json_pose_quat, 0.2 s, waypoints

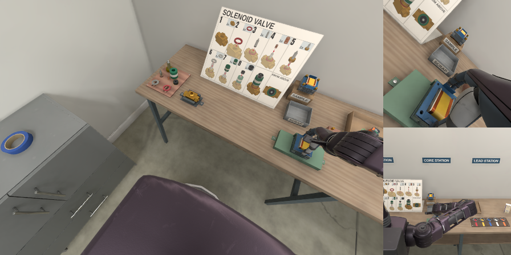R 498 -207 757, 0 -1 -100, 100 -1 0, 68, tips 13 1 104, 20 81 105, 6 81 105, -9 36 47, -18 35 43. Base. Camera 107 33 1236, 42 26 -87, 53 -85 0
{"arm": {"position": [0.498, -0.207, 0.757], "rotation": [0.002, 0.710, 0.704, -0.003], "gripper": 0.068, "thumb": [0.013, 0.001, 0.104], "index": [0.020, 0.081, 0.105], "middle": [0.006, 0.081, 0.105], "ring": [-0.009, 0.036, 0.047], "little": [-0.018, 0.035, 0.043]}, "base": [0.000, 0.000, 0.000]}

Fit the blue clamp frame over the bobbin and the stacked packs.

{"arm": {"position": [0.498, -0.207, 0.754], "gripper": 0.053, "thumb": [0.014, 0.016, 0.104], "index": [0.019, 0.074, 0.106], "middle": [0.006, 0.075, 0.105], "little": [-0.018, 0.034, 0.044]}}
